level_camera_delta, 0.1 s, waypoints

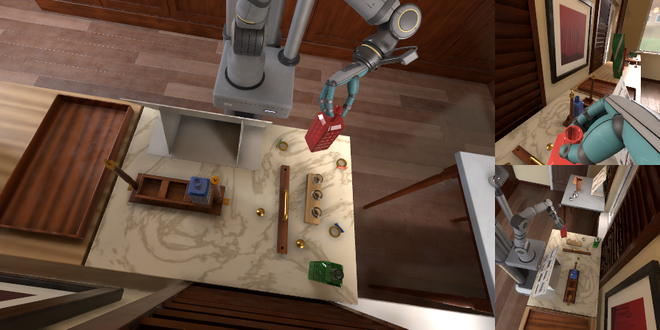R 249 446 333, 3 75 -67, -100 0 -3, 19, tips 12 21 105, 17 51 106, 3 54 105. Base. Camera 802, 7 92 39, 100 -8 0

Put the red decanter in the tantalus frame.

R450460470500511500485t503521493i500486494m500494498 B501500500
